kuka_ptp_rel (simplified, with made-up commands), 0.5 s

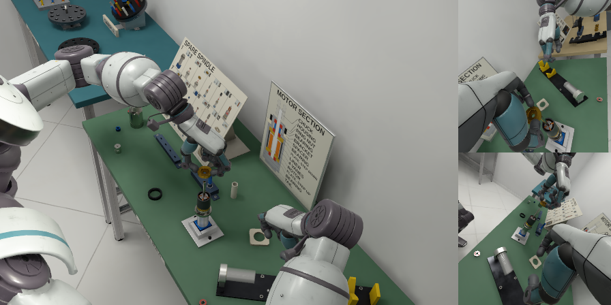R joints 75 55 -28 107 101 -93 -46, 640 -287 218, 0 0 -100, 4 100 0, 27, tips 24 25 133, 25 91 135, 9 54 93. L joints 102 43 -64 127 69 -74 37, 597 -12 249, -7 -9 -99, -71 71 -2, 19, tips 24 -31 134, 26 -83 136, 8 -56 79. Torso joints 391. Base. Camera 162 -707 1143, 42 57 -70, 84 -54 7

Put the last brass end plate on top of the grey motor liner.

R: PTP_REL {A1 -0.10, A2 0.08, A3 0.07, A4 -0.04, A5 0.07, A6 0.03, A7 -0.12}
R: GRIP(27.7)
L: PTP_REL {A1 -0.83, A2 -1.00, A3 -0.80, A4 0.30, A5 -2.08, A6 -0.07, A7 1.41}
L: GRIP(3.5)
